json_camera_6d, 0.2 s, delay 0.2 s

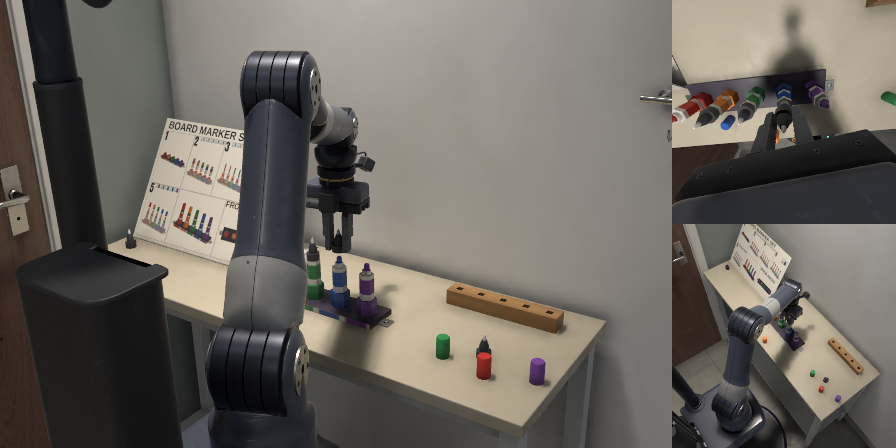R 4 38 1426, 3 94 35, 90 13 -41, 24. Base. Camera 693, -3 -93 -37
{"arm": {"position": [0.004, 0.038, 1.426], "rotation": [0.431, -0.329, 0.841, 0.902, 0.130, -0.411], "gripper": 0.024}, "base": [0.000, 0.000, 0.000]}

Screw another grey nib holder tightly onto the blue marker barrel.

{"arm": {"position": [0.004, 0.042, 1.426], "rotation": [0.430, -0.336, 0.838, 0.902, 0.127, -0.413], "gripper": 0.000}, "base": [0.000, 0.000, 0.000]}
